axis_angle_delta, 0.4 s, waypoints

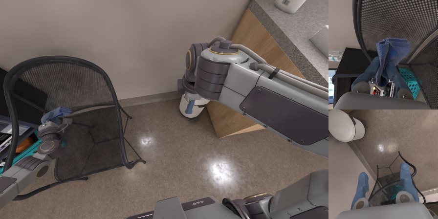R 390 -130 873, 0 0 -100, -98 18 0, 72. L 499 466 722, 92 33 -23, -22 -7 -97, 8. Base. Camera 217 -11 1235, 39 -8 -92, -20 -98 0

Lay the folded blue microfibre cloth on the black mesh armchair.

right position: 0.0 0.0 0.0
left position: -0.2 1.3 -16.7; rotation: -0.07 0.17 -0.98 6.8; gripper: 0.5
base: 0.0 0.0 0.0
